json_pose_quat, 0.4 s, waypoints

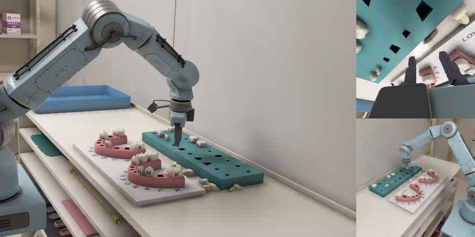R 609 -37 85, -1 0 -100, -59 -81 0, 44. Base. Camera -86 -1200 471, 50 84 -23, 87 -50 6
{"arm": {"position": [0.609, -0.037, 0.085], "rotation": [0.000, 0.951, -0.308, -0.003], "gripper": 0.044}, "base": [0.000, 0.000, 0.000]}

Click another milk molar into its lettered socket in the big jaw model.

{"arm": {"position": [0.711, -0.010, 0.082], "rotation": [-0.001, 0.778, -0.628, -0.002]}}
